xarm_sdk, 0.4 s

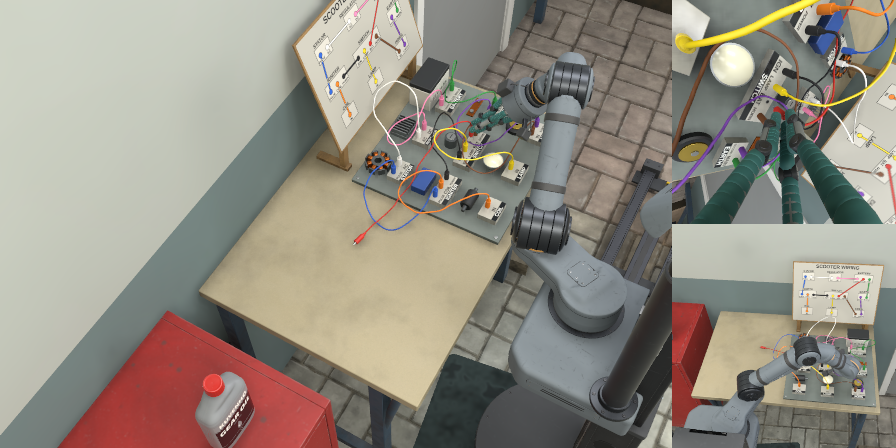R 499 -420 84, 63 14 -76, 14 95 28, 9. Base. Camera 2 911 1653, 34 -46 -82, -85 -52 -6
arm.set_servo_cartesian([499.2, -419.7, 84.2, 159.8, 35.6, 159.7])
arm.set_gripper_position(62)
base.move(0.0, 0.0, 0.0)

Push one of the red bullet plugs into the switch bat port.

arm.set_servo_cartesian([499.6, -419.4, 83.9, 159.8, 35.5, 159.7])
arm.set_gripper_position(57)
base.move(0.0, -0.1, 0.0)
